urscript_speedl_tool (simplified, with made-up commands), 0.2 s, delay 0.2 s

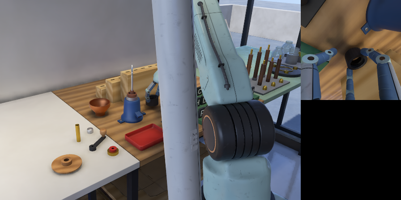R 40 503 1112, -27 95 18, -79 -32 53, 66, tips 0 -47 146, 35 16 150, -34 15 149. Base. Camera 552, 1 42 91, 100 -3 0

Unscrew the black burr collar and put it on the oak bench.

speedl(in_tool([0.000, 0.000, 0.007, 0.00, 0.00, 0.00]), a=5)
rq_move(164)
set_thumb([0.000, 0.000, 0.000])
set_index([0.000, 0.000, 0.000])
set_middle([0.000, 0.000, 0.000])
set_base([0.000, 0.000, 0.00])
